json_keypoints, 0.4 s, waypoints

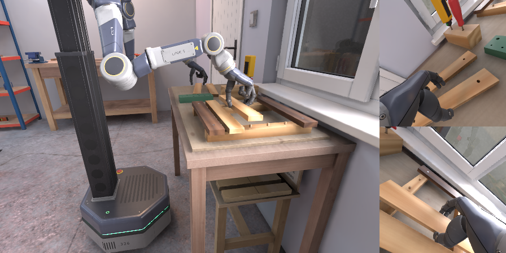R 531 -353 853, -1 1 -100, 100 0 -1, 43, tips 15 16 124, 24 74 125, 6 74 125, -10 43 56, -22 42 51. L 491 239 826, -1 -3 -100, -98 22 0, 60, tips 15 -9 125, 24 -84 125, 6 -84 126, -10 -40 66, -22 -39 60. Base. Camera 249 -1036 1065, 13 91 -39, 99 -15 -2
{"right": {"points": [532.4, -353.6, 973.0, 500.0, -352.4, 853.3, 562.8, -352.7, 852.8], "thumb": [15.3, 16.3, 124.4], "index": [23.6, 74.1, 125.3], "middle": [6.0, 74.0, 125.0], "ring": [-9.9, 43.4, 55.6], "little": [-22.0, 42.0, 50.8]}, "left": {"points": [491.9, 242.8, 946.3, 452.0, 247.9, 826.3, 530.3, 230.2, 826.4], "thumb": [15.3, -8.7, 124.7], "index": [23.5, -83.9, 125.4], "middle": [6.1, -84.1, 125.5], "ring": [-10.0, -39.8, 65.9], "little": [-21.6, -38.7, 59.8]}, "base": [0.0, 0.0, 0.000]}

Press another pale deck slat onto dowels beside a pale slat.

{"right": {"points": [532.3, -351.6, 964.5, 507.1, -351.5, 844.7, 555.3, -351.7, 844.3], "thumb": [17.1, 36.3, 120.4], "index": [22.8, 64.0, 123.5], "middle": [5.7, 64.8, 122.4], "ring": [-10.0, 43.7, 55.3], "little": [-21.6, 42.1, 50.9]}, "left": {"points": [491.8, 239.5, 933.8, 451.9, 248.4, 814.0, 530.6, 230.8, 813.6], "thumb": [15.4, -8.8, 124.8], "index": [23.5, -84.1, 125.4], "middle": [6.1, -84.3, 125.6], "ring": [-10.1, -39.8, 65.8], "little": [-21.3, -38.6, 59.8]}}
